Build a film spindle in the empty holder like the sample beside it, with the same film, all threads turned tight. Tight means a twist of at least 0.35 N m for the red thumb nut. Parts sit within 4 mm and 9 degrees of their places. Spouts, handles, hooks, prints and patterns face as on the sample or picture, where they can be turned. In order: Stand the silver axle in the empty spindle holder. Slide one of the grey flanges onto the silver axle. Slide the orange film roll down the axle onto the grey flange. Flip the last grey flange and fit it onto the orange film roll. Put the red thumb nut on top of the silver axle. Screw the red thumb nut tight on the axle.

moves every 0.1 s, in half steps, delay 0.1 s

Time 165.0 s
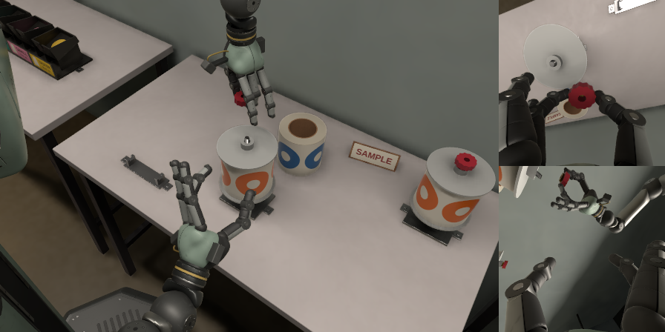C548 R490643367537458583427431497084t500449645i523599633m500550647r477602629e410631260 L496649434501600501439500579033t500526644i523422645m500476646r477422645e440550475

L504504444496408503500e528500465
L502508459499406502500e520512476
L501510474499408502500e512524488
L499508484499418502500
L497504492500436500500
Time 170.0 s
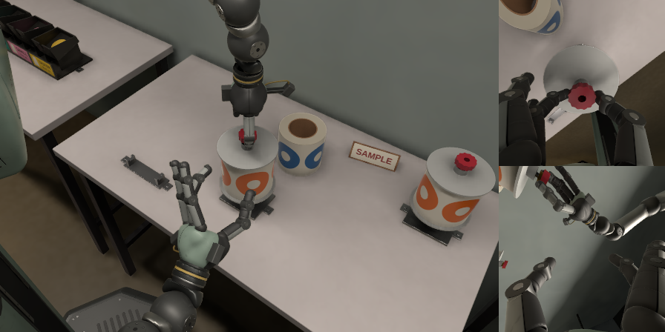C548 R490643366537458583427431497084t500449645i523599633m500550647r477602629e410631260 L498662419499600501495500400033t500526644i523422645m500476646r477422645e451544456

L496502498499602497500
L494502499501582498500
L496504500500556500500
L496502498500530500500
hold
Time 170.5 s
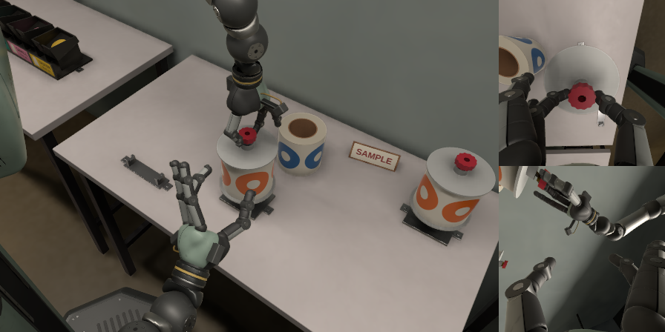C548 R490643366537458583427431497084t500449645i523599633m500550647r477602629e410631260 L498662419500600501430501429033t500526644i523422645m500476646r477422645e452541453

L496504500
hold
Lt500487496m500519494
L497502501497498501500t500496499m500507499
L498502504496496500500t500501500m500500501
L498502504498496499500m500499500
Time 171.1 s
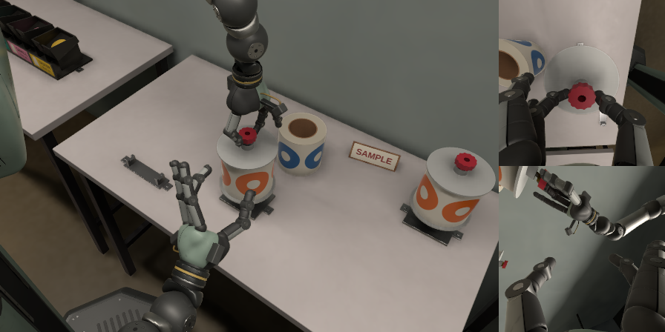C548 R490643366537458583427431497084t500449645i523599633m500550647r477602629e410631260 L498662419500600500429500429034t500527644i523422645m500475646r477422645e452540453

L496502503500494500500
L497502501500482500500t500501500m500499500
L497500501500464500500t500503500m500497500
L497500501500436500500t500506500i500492496m500493500r500492496
L498498504499410502500t500507500i500487493r500486492
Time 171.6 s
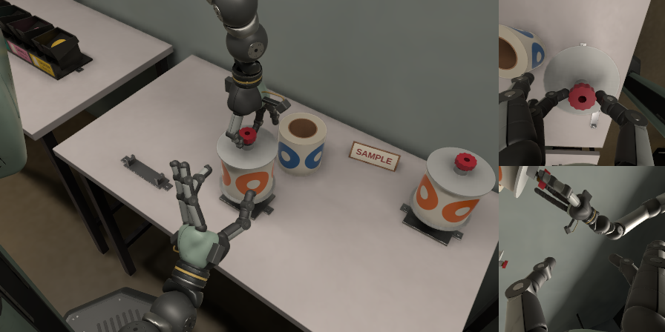C548 R490643366537458583427431497084t500449645i523599633m500550647r477602629e410631260 L498662419500600500445500416040t500530645i523422644m500472646r477422645e451542455

L496498503499398502500t500504500i500486492m500496500r500486492
L495498502499396502500i500487492r500487491
L495500502499398502500i500489492r500489492
L497500501499396502500i500491493r500491493
L496498500499396502500i500494495
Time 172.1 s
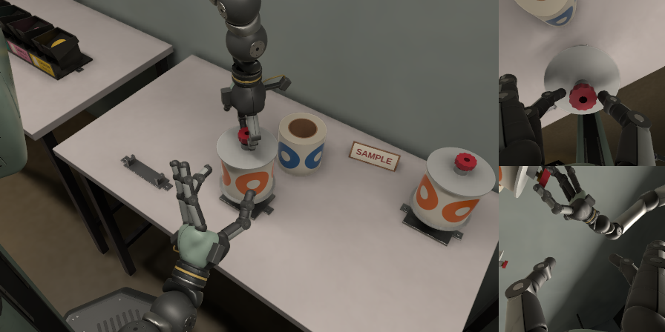C548 R490643366537458583427431497084t500449645i523599633m500550647r477602629e410631260 L498662420500600500536500407049t500534645i523402633m500468646r477402633e450550461

L496498500499396502500r500497497
L497500501499398502500
L497500501499398502500
L498498499499398502500e498520504
L496498498499396502500
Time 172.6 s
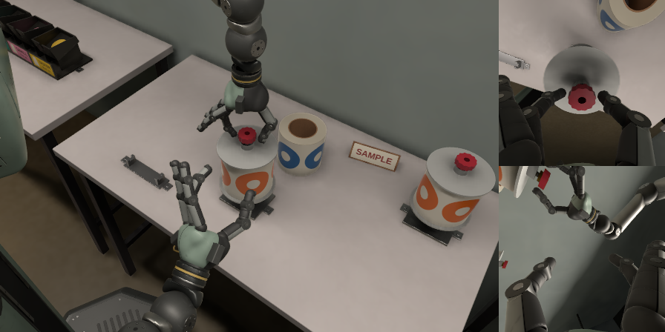C548 R490643366537458583427431497084t500449645i523599633m500550647r477602629e410631260 L498662419500600499598500478049t500534645i523398630m500468646r477398629e448558465

L497498501501396503500
Re502500501 L497500501499396502500e501508498
L498500499499398502500
Re502500501 L498498499499398502500e502498496
L498498499499398502500e503500499
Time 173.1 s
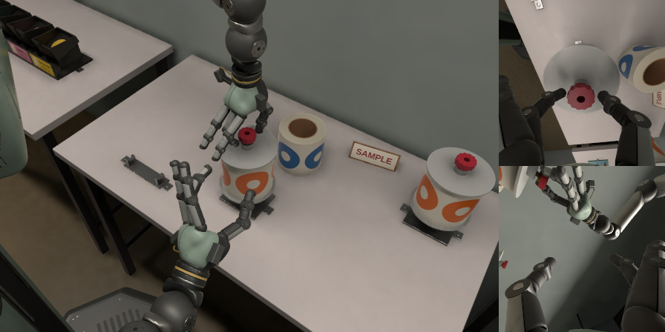C548 R490643366537458583427431497084t500449645i523599633m500550647r477602629e410631260 L498662419500600500572500569049t500534645i523398630m500468646r477398629e448562466

Re500500500 L498498499499396502500e503494495
L497500501499396502500
L497498501499398502500e500502500
L497498501499396502500e501498498
L499498502499396502500e503494499
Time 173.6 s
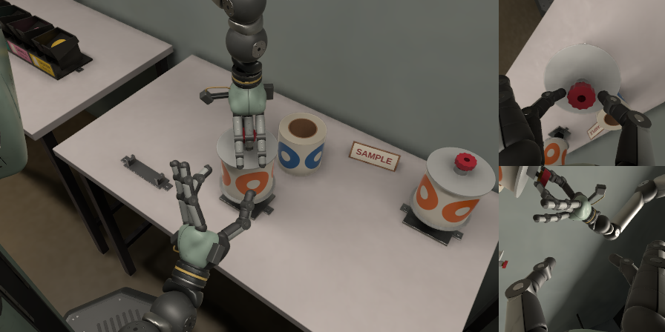C548 R490643366537458583427431497084t500449645i523599633m500550647r477602629e410631260 L498662419500600500483500599049t500534645i523398630m500468646r477398629e448562466

L497498501499398502500e501498498
L497498501499398502500e500504500
L497500501499398502500e502502501
L499500502499398502500e502502501
L497498501499396502500e502498501
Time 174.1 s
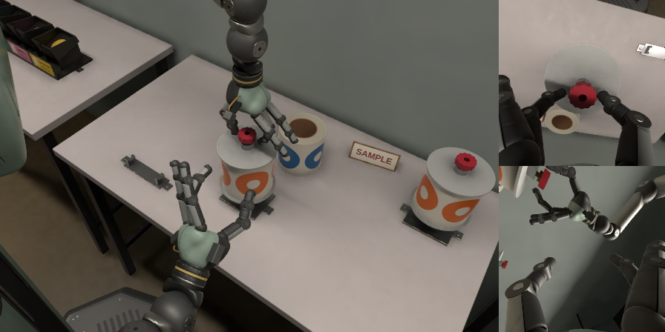C548 R490644367537458583427431497084t500449645i523599633m500550647r477602629e410630260 L498662419500600500409500542049t500534645i523398630m500468646r477398629e448562465

L497498501499400502500
L497498501500422500500
L496500503500446500500e496510503
L497498501500472500500
hold
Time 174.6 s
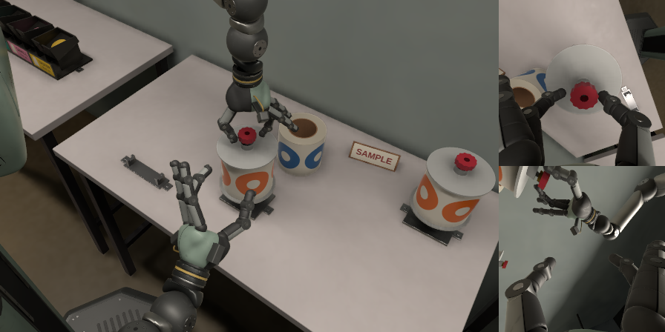C548 R490643367537458583427431497084t500449645i523599633m500550647r477602629e410630260 L499662419500600500404500471049t500534645i523398630m500468646r477398629e448564466

hold
hold
L498494499500502500500t500497500m500503500
L498492499500504500500t500494500m500507500
L496494498500506500500t500490500m500510500
L496496500500510500500t500498500m500502500
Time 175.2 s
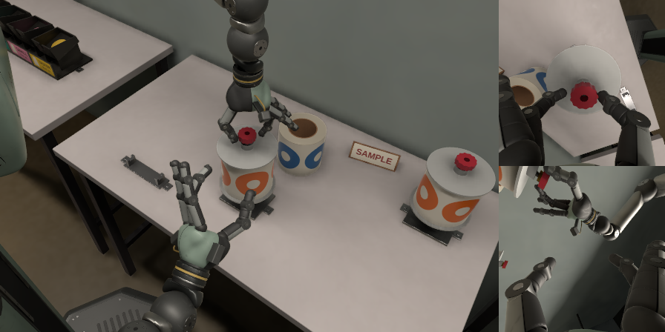C548 R490643366537458583427431497084t500449645i523599633m500550647r477602629e410630260 L499662419500600500404500471045t500533645i523398630m500470646r477398629e448563466

L497498501500520500500t500496499i500503502m500506498r500501501
L499498502498532499500t500492498i500506505m500512496r500503503
L497498501498560499500t500489497i500506505m500516495r500505504
L497498501501588498500i500506505m500514496r500506505e505476494
L496498498502600496500t500486496i500506505m500517495r500506505
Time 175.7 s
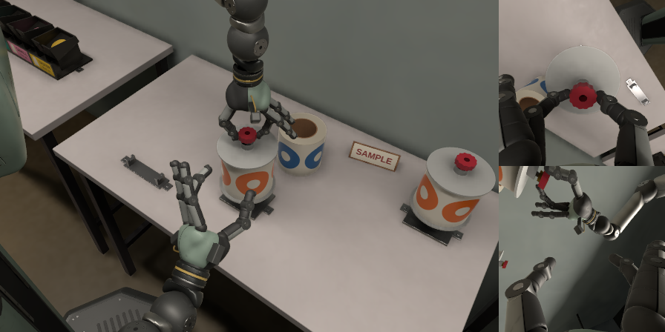C548 R490643366537458583427431497084t500449645i523599633m500550647r477602629e410630260 L498662419500600499400500500034t500529644i523402633m500477645r477400631e448562466

L496496498501602498500i500507505r500506505
L498498499499604497500t500487497i500507504r500507504e503470488
L498498499499602497500i500505503r500507504
L496496500501602498500i500506503r500507504
L498498499501602498500i500507504r500506503
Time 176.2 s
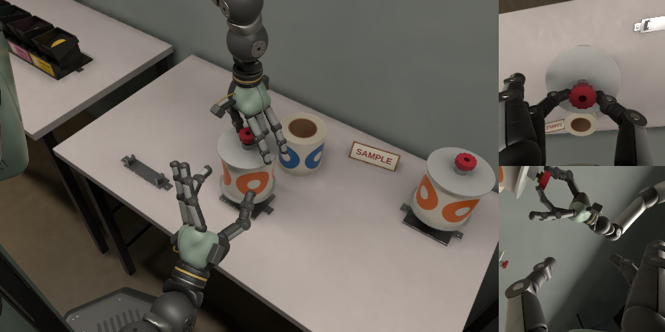C548 R490644366537458583427431497084t500449645i523599633m500550647r477602629e410632260 L498662419500600500442500582034t500528644i523412640m500476646r477410638e449554463

L498498499499604497500e505468485
L496498500499602497500i500506503r500505503
L496498500501600498500
L496498498501602498500
L496498500499604497500i500502501m500518494r500504502e502486490
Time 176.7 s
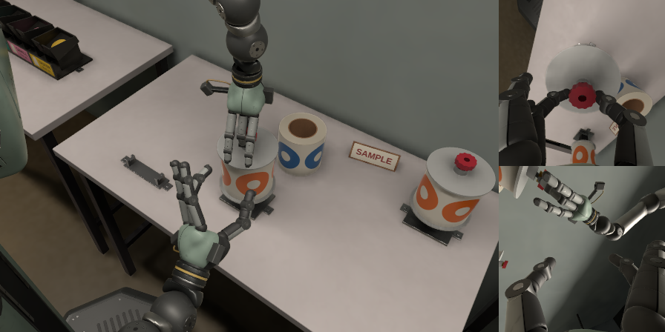C548 R490644367537458583427431497084t500449645i523599633m500550647r477602629e410631260 L498662419500600500534500594034t500527644i523420644m500476646r477417642e451546459

L497498501499602497500e500490496
L497498501499602497500e500500500
L497498501501600498500e499502502
L497498501502600496500e500500500
L497498501500602496500e499502502
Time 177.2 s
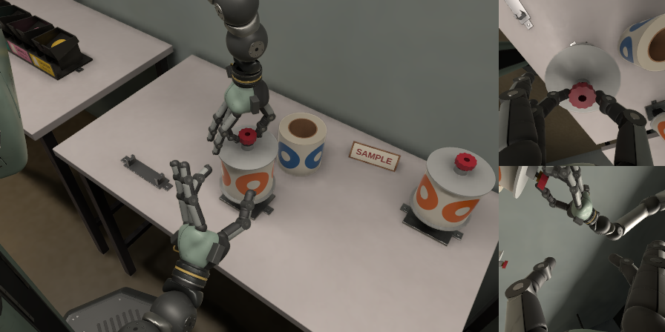C548 R490643367537458583427431497084t500449645i523599633m500550647r477602629e410631260 L498662419499600500597501524034t500527644i523422645m500476646r477421644e451544457

L497498501499602497500e500500500
L497498501501602498500e500500500
L498498499501602498500e503506499
L498498499499600497500e500500500
L500498500499602497500e499502502
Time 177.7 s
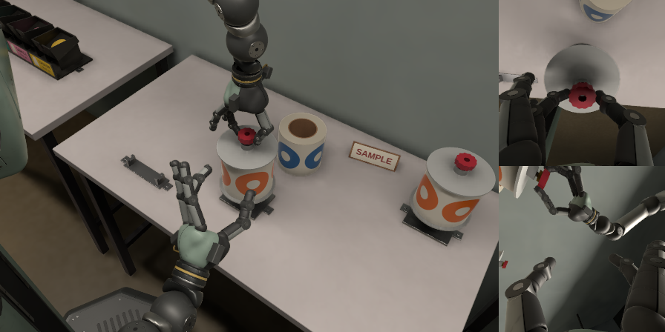C548 R490643366537458583427431497084t500449645i523599633m500550647r477602629e410631260 L498662419499600500576501435034t500527645i523422645m500476646r477421644e451545457

L497498501500602496500e500500500
L498498499499602497500e499500502
L498498499499602497500e499502502
L498498499499602497500e500500500
L498498499499600497500
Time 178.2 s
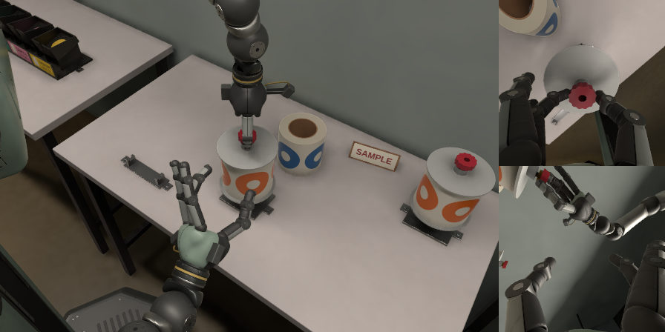C548 R490644367537458583427431497084t500449645i523599633m500550647r477602629e410631260 L498662419500600500489500401034t500527645i523422645m500476646r477421644e451544457

L498498499499580497500
L498498499499556497500
L498496499500528500500
hold
L497498501
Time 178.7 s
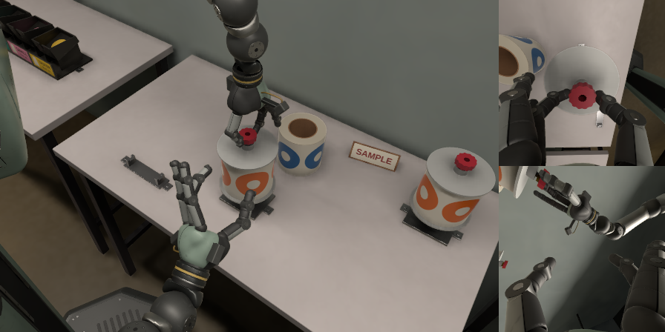C548 R490643366537458583427431497084t500449645i523599633m500550647r477602629e410631260 L498662419500600500432500426034t500527645i523422645m500476646r477421644e451541454

hold
hold
hold
L496498498500498500500t500494499m500509498
L498498499500496500500t500501500m500501500
L497498501498496499500m500499500
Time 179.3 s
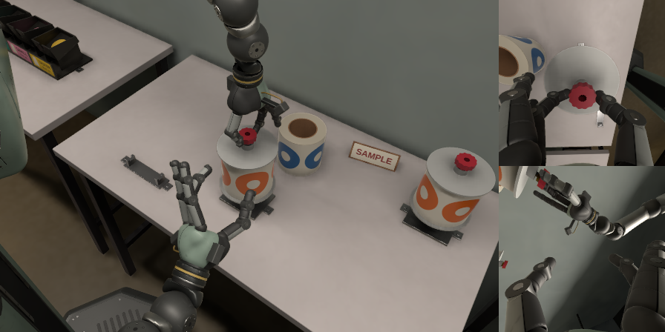C548 R490643366537458583427431497084t500449645i523599633m500550647r477602629e410631260 L498662419500600500433500426034t500528645i523422645m500476646r477421644e451541454

L497498501498494499500
L496498500500482500500t500501500m500499500
L497498501499464502500
L496498503499436502500t500505500i500498499m500495500r500498499
L496500503499412502500t500505500i500487493m500493500r500489494
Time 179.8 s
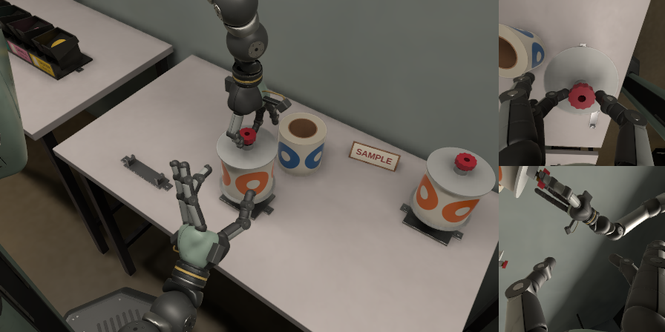C548 R490643366537458583427431497084t500449645i523599633m500550647r477602629e410631260 L498662419500600500445500416038t500529645i523422645m500473646r477421644e451542456

L495500502501400503500i500486492m500493500r500486492
L496498503501398503500i500486492m500497500r500483489
L496498503499400502500i500487491r500487491
L496500500499398502500i500489492r500490493
L496500500501398503500r500495497
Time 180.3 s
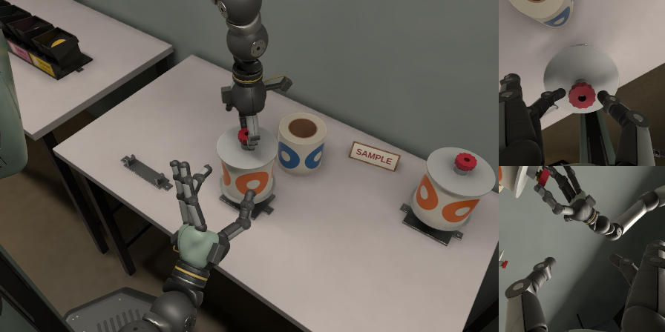C548 R490643366537458583427431497084t500449645i523599633m500550647r477602629e410631260 L498662419500600499532500405049t500534645i523405636m500467646r477404634e450550461

L497498501501398503500r500497498
L497498501499396502500i500497497e496522509
L496498500500398500500
L496498500501398503500i500497497
L498498499499398502500i500496496
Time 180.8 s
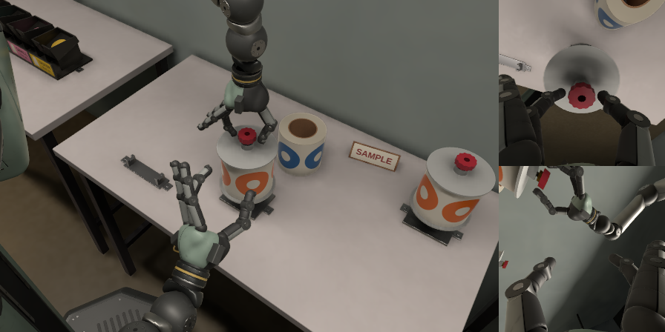C548 R490644366537458583427431497084t500449645i523599633m500550647r477602629e410632260 L498662419500600500596500474049t500534645i523400632m500467646r477398630e448558465

L498500499499398502500i500496496e500514504
L497500501501398503500e504502497
L498498499501398503500e504496495
L498500499499398502500e501502498
L498498499499398502500e501502503
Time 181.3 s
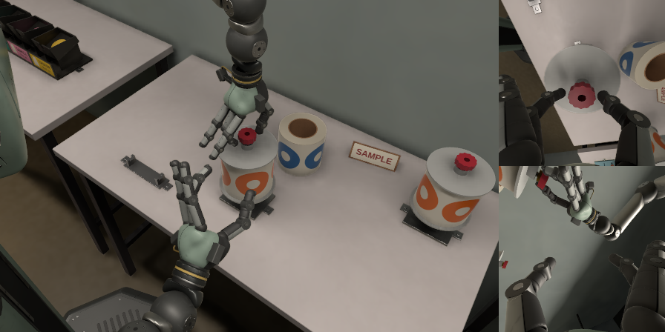C548 R490644367537458583427431497084t500449645i523599633m500550647r477602629e410631260 L498662419500600500576500565049t500534645i523400632m500467646r477398629e448561465

Re501502503 L497498501499398502500e501498498
L497498501499400502500e500500500
L499498502499400502500e501496498
L497498501499398502500
L497498501501398503500e503500499
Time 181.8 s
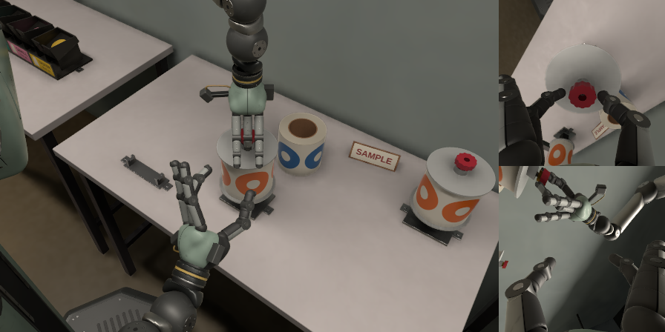C548 R490644366537458583427431497084t500449645i523599633m500550647r477602629e410631260 L498662419500600499490501600049t500534645i523400632m500467646r477398629e448561465

L497500501501398503500e504502497
L500498500500398500500e501496498
L497498501499398502500e500502504
Re502498501 L496496503499396502500e500500500
L496500503499398502500e500500500
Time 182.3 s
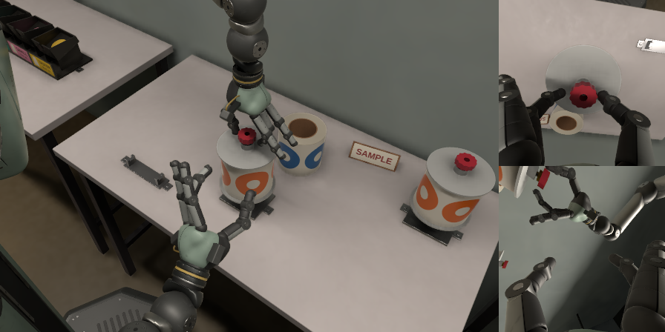C548 R490643366537458583427431497084t500449645i523599633m500550647r477602629e410631260 L499662419500600500412500548049t500534645i523400632m500467646r477398629e448561465

L497500501499402502500
L497498501499420502500
L496500503500446500500
L497498501500472500500
hold
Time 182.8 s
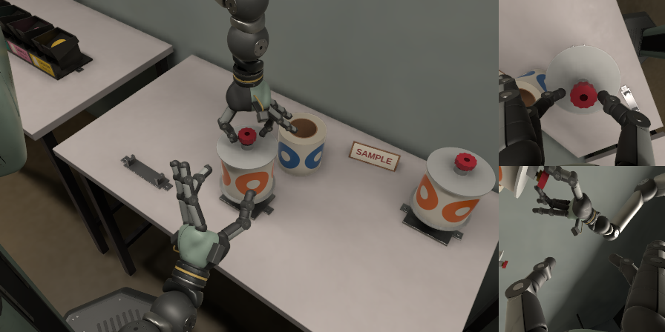C548 R490643367537458583427431497084t500449645i523599633m500550647r477602629e410630260 L499662419500600500404500471049t500534645i523400632m500467646r477398629e448564466

L498498499
hold
Lt500498500i500497497m500501500
L497498501501502498500t500495500m500505500
L497498501501504498500t500491500m500508500
L497498501501506498500t500495500m500510500
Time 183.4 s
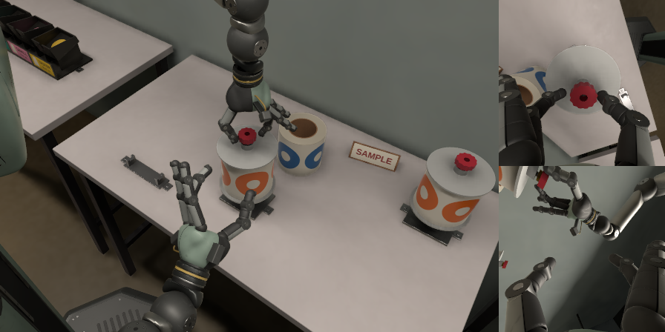C548 R490643366537458583427431497084t500449645i523599633m500550647r477602629e410630260 L499662419500600500405500469045t500532645i523401632m500469646r477398629e448565466

L498498499500510500500t500501500m500504500
L498498499500518500500t500502500m500504500
L497498501500532500500t500494499i500497498m500505499e505486498
L497498501501562498500t500488497i500501500m500513496r500503503
L496498498501588498500t500484496i500504503m500518494r500507506
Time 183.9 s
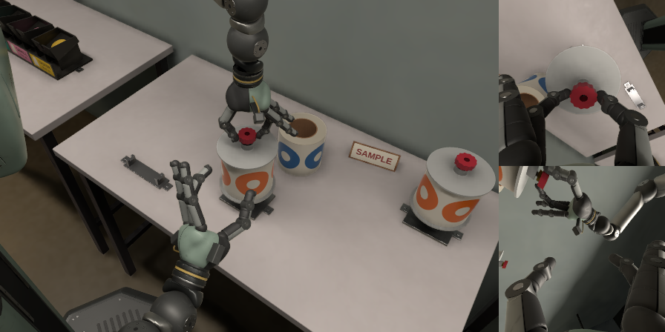C548 R490644366537458583427431497084t500449645i523599633m500550647r477602629e410631260 L499662419500600500401500490036t500530645i523400632m500476646r477398629e448563466

L496498498501600498500i500506505r500507506e505474489
L498498499501602498500t500486496i500506505m500519493r500507506
L498498499501604498500i500507505r500507505
L498498499501604498500i500506504r500506504e506470487
L497496501501602498500i500506504r500505503
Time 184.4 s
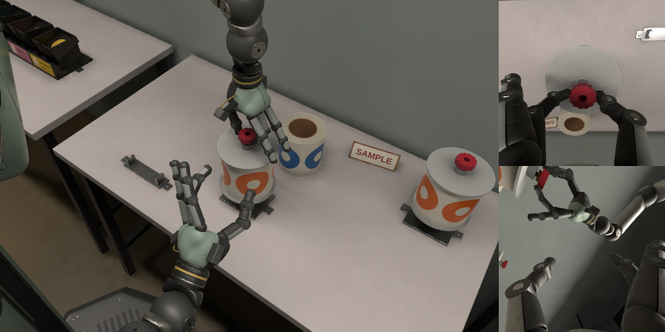C548 R490643366537458583427431497084t500449645i523599633m500550647r477602629e410632260 L498662418500600501434500575034t500528645i523409638m500476646r477408638e449557463

L496498500501602498500i500506504r500505503
L496498498499604497500r500506503e502468486
L496496498498602499500
L496496500501602498500r500505503
R497498501 L496498498501602498500r500505503
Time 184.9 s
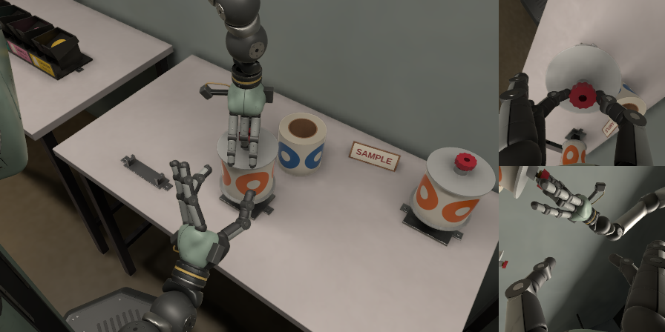C548 R490643366537458583427431497084t500449645i523599633m500550647r477602629e410631260 L498662419500600500524500597034t500528645i523415642m500476646r477416642e450548459

L497498501501600498500e502486490
L497498501501602498500e502494496
L497498501501604498500e500498500
L497498501501602498500e499502502
L497496501501600498500e500500500
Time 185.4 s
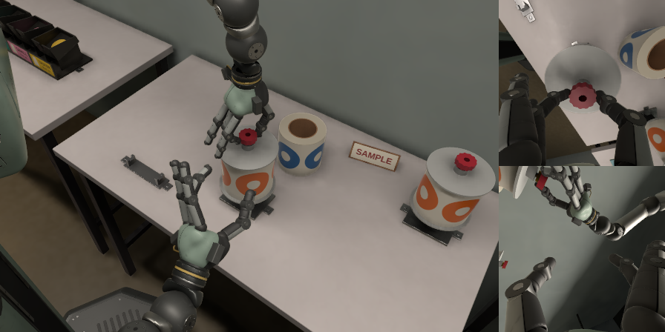C548 R490644367537458583427431497084t500449645i523599633m500550647r477602629e410631260 L498662419500600500593500535034t500528645i523415643m500476646r477420645e451545457

L497498501499604497500e498500504
L497498501499604497500e500500500
L497496501501602498500e500500500
L498496499502602496500e499502502
L498498499500602496500e500500500
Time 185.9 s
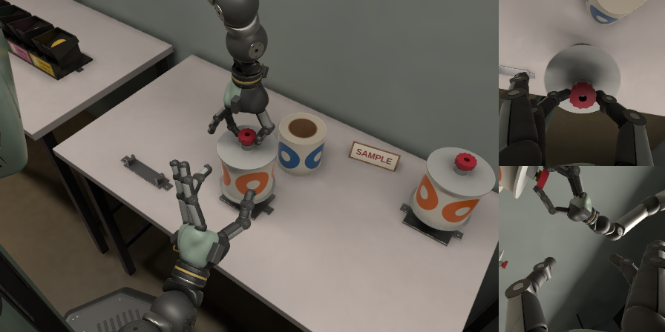C548 R490643367537458583427431497084t500449645i523599633m500550647r477602629e410631260 L498662419500600501582501443034t500528645i523415643m500476646r477420645e451545457

L498496499499602497500e498500504
L498496499501602498500e501500498
L500498500501604498500e501500498
L498498499499604497500e498502504
L498496499499602497500e500500500
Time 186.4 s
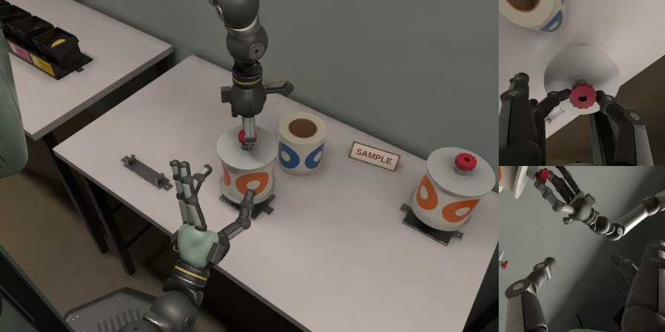C548 R490643367537458583427431497084t500449645i523599633m500550647r477602629e410631260 L498662419500600501500501400034t500528645i523415643m500476646r477420645e451545457

L498496499501600498500
L498498499501578498500
L496496498498554499500
L496496500500530500500
L497498501500510500500
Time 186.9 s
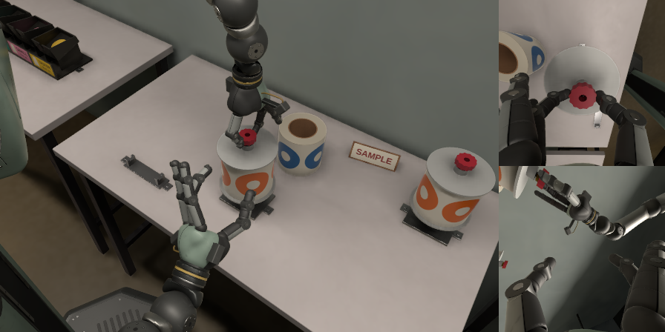C548 R490644366537458583427431497084t500449645i523599633m500550647r477602629e410631260 L498662419500600500434501425034t500528645i523415643m500476646r477420645e451542455

hold
hold
L496496500500498500500t500490498m500514496r500500499
L497496501500496500500t500496499m500505499r500500499
L498496499500494500500t500501500m500499500r500499500
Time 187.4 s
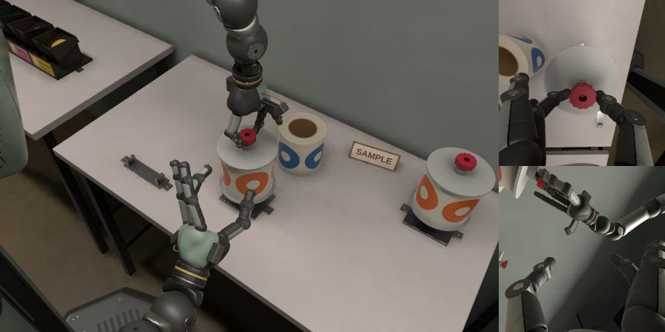C548 R490644367537458583427431497084t500449645i523599633m500550647r477602629e410631260 L498662419500600501433501426034t500528645i523415643m500476646r477421645e451542454

L498498499500492500500r500499500
L497498501500482500500t500501500
L496498503499466502500t500501500m500500499
L496498503497436501500t500504500m500498500
L495498502500410500500t500506500i500494496m500493500r500493496
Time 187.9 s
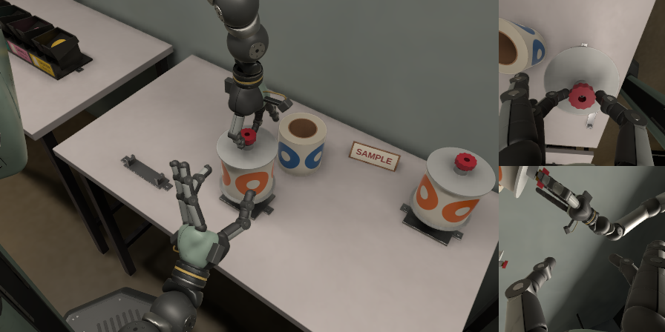C548 R490643366537458583427431497084t500449645i523599633m500550647r477602629e410631260 L499662419500600500451500413038t500530645i523415643m500474646r477420645e451543455

L495500502499398502500t500505500i500491494m500493500r500487492
L496500500499400502500t500503500i500487491m500495500r500483489
L496498503499400502500t500501500i500488491m500498500r500487491
L497498501500398500500r500489492
L496500500500398500500i500495495
